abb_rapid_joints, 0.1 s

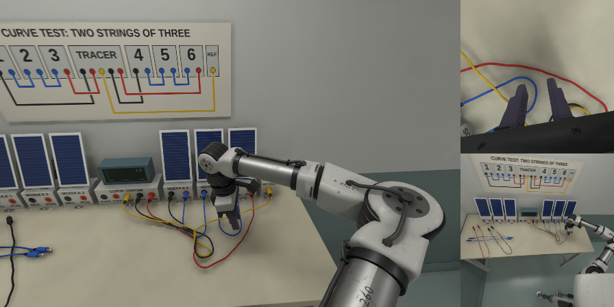R joints 52 105 -89 112 99 -99 156, 686 -18 86, -3 -25 -97, -99 12 0, 29. Torso joints 646. Base. Head 0 30. Camera 260 0 563, 87 0 -50, 0 -100 0
MoveAbsJ [52.2,105.2,-88.8,112.0,98.6,-99.1,155.8], vmax, fine, tool0;
g_MoveTo 28.8;
Set_torso [646.4];
Set_base [0.0,0.0,0.0];
Set_head [0.0,29.9];

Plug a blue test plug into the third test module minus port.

MoveAbsJ [52.0,105.2,-88.8,111.9,98.6,-99.1,155.8], vmax, fine, tool0;
Set_base [0.0,3.7,0.0];
Set_head [0.1,30.0];
